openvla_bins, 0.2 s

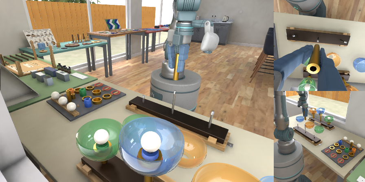R 173 -92 665, -2 90 44, 66 34 -67, 21. Base. Camera 484, 1 -90 -44

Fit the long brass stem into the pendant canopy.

128 134 132 128 128 128 34 128 128 128
